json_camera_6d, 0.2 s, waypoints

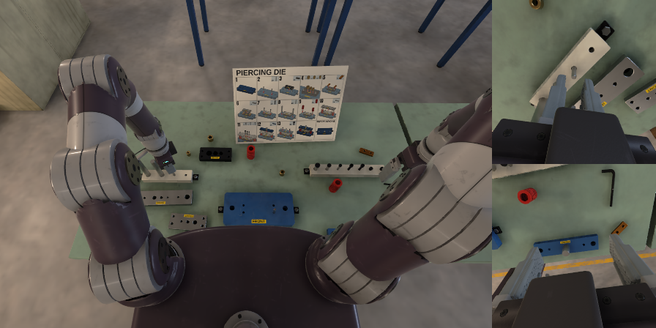R 444 35 692, 0 48 87, 100 -1 1, 94. L -276 10 877, 0 49 87, 49 76 -43, 24. Base. Head -1 61. Camera 1723, 0 -48 -88
{"right": {"position": [0.444, 0.035, 0.692], "rotation": [-0.012, -0.875, 0.484, 1.000, -0.010, 0.007], "gripper": 0.094}, "left": {"position": [-0.276, 0.010, 0.877], "rotation": [0.870, -0.431, 0.240, 0.493, 0.759, -0.425], "gripper": 0.024}, "base": [0.000, 0.000, 0.000], "head": [-0.012, 1.066]}

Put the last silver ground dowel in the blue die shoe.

{"right": {"position": [0.444, 0.035, 0.692], "rotation": [-0.012, -0.875, 0.484, 1.000, -0.010, 0.006], "gripper": 0.094}, "left": {"position": [-0.276, 0.023, 0.903], "rotation": [0.868, -0.437, 0.236, 0.497, 0.758, -0.423], "gripper": 0.024}, "base": [0.001, 0.000, -0.001], "head": [-0.013, 1.066]}
